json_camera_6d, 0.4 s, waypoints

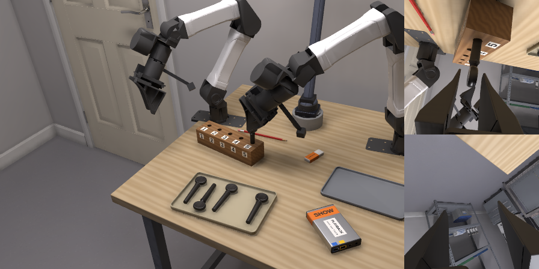R -160 -83 1335, -41 91 9, 31 23 -92, 75. L 149 -23 1231, -54 36 76, -57 51 -64, 32. Camera 779, -11 -83 -54
{"right": {"position": [-0.160, -0.083, 1.335], "rotation": [0.859, 0.350, 0.374, 0.309, 0.230, -0.923], "gripper": 0.075}, "left": {"position": [0.149, -0.023, 1.231], "rotation": [0.614, 0.786, 0.069, -0.574, 0.505, -0.645], "gripper": 0.032}}

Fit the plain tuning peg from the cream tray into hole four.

{"right": {"position": [-0.160, -0.083, 1.335], "rotation": [0.859, 0.349, 0.375, 0.309, 0.229, -0.923], "gripper": 0.075}, "left": {"position": [0.161, -0.059, 1.194], "rotation": [0.608, 0.791, 0.073, -0.573, 0.500, -0.649], "gripper": 0.032}}
